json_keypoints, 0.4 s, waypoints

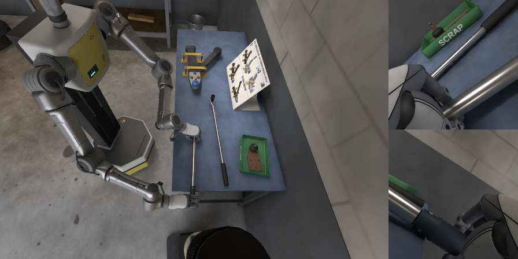R 776 -439 -7, 64 22 -74, 74 9 67, 0, tips 17 42 131, 26 61 134, 6 55 134, -11 59 130. L 684 -105 18, 8 9 -99, -97 -22 -9, 0, tips 18 -48 132, 24 -61 135, 6 -48 131, -11 -49 130. Base. Camera 746 -612 1025, -7 50 -87, 97 25 7
{"right": {"points": [699.0, -465.4, 81.5, 768.3, -439.5, -13.5, 783.1, -437.7, -0.2], "thumb": [17.5, 42.4, 131.2], "index": [26.1, 61.4, 134.3], "middle": [6.4, 55.1, 133.8], "ring": [-11.3, 58.8, 129.9]}, "left": {"points": [675.1, -115.6, 137.6, 674.5, -107.3, 17.5, 693.9, -102.8, 19.4], "thumb": [18.4, -48.5, 132.3], "index": [23.6, -60.5, 135.0], "middle": [5.6, -48.5, 131.1], "ring": [-10.8, -49.1, 129.7]}, "base": [0.0, 0.0, 0.000]}

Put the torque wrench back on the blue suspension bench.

{"right": {"points": [694.6, -466.8, 82.1, 759.2, -441.5, -17.1, 783.2, -438.6, 4.6], "thumb": [15.9, 32.5, 132.4], "index": [25.5, 71.2, 134.6], "middle": [6.4, 66.0, 134.8], "ring": [-11.3, 68.7, 130.0]}, "left": {"points": [669.4, -114.2, 140.0, 660.3, -114.1, 19.7, 684.3, -107.6, 20.4], "thumb": [16.8, -37.5, 133.2], "index": [23.7, -68.2, 134.7], "middle": [5.6, -63.1, 133.1], "ring": [-10.8, -59.1, 130.2]}, "base": [0.0, -0.1, 0.000]}
